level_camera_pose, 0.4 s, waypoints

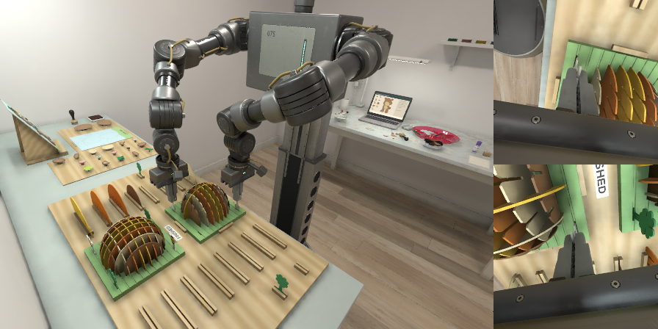R -221 529 673, 0 100 0, -69 0 -73, 2. L -5 530 694, 0 100 0, -69 0 -72, 2. Base. Camera 613, 3 50 87, 100 -5 0
R445632418500600500431500427002 L499633423500600500431500428002 B500500500

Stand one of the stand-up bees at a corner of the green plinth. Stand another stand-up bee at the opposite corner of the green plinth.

R444634419500600500431500427000 L499634424500600500431500428000
